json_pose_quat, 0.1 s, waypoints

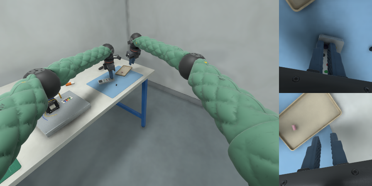R 1142 -181 83, 26 15 -96, 53 -85 1, 19. L 1056 -6 27, 0 0 -100, -98 -22 0, 9. Camera 153 -21 582, 75 -17 -63, -22 -97 0
{"right": {"position": [1.142, -0.181, 0.083], "rotation": [0.037, -0.950, -0.273, -0.145], "gripper": 0.019}, "left": {"position": [1.056, -0.006, 0.027], "rotation": [0.001, -0.781, 0.624, 0.002], "gripper": 0.009}}

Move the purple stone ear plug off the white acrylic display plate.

{"right": {"position": [1.141, -0.181, 0.083], "rotation": [0.036, -0.950, -0.274, -0.147]}, "left": {"position": [1.056, -0.005, 0.040], "rotation": [0.002, -0.785, 0.619, 0.000], "gripper": 0.006}}
